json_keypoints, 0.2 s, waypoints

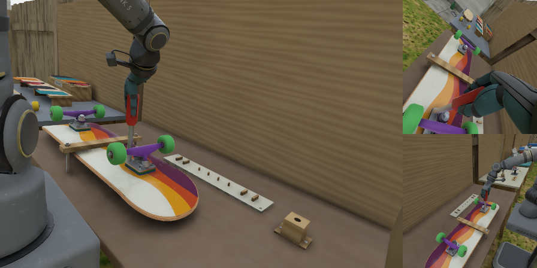R 365 152 240, 2 -3 -100, 33 94 -2, 23, tips 11 24 106, 18 59 107, 3 60 108. Base. Camera 33 -398 377, 72 64 -28, 68 -72 14
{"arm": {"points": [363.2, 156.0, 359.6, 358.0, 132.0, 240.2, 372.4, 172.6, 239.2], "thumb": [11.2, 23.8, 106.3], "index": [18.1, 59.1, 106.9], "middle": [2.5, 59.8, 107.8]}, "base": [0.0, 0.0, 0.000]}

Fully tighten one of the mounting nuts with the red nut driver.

{"arm": {"points": [363.0, 156.9, 357.4, 357.5, 140.5, 237.8, 371.4, 165.3, 237.1], "thumb": [12.6, 35.6, 103.6], "index": [17.7, 54.4, 106.3], "middle": [2.9, 53.6, 106.2]}, "base": [0.0, 0.2, 0.000]}
